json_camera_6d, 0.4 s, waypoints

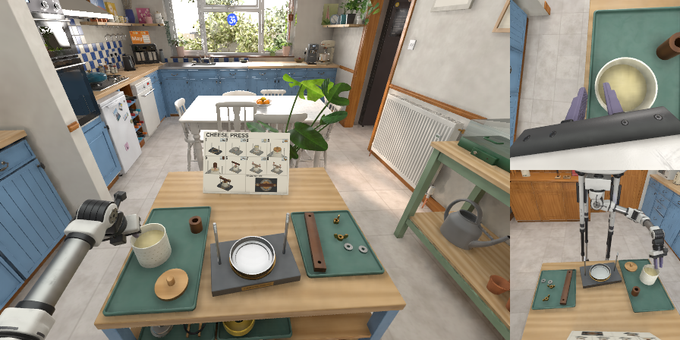R -408 212 725, -16 48 86, 95 -17 27, 31. Base. Camera 690, 0 -85 -53
{"arm": {"position": [-0.408, 0.212, 0.725], "rotation": [-0.275, -0.861, 0.429, 0.948, -0.169, 0.268], "gripper": 0.031}, "base": [0.000, 0.000, 0.000]}

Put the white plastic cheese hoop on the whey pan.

{"arm": {"position": [-0.408, 0.236, 0.741], "rotation": [-0.277, -0.860, 0.429, 0.948, -0.173, 0.266], "gripper": 0.031}, "base": [0.000, 0.000, 0.000]}
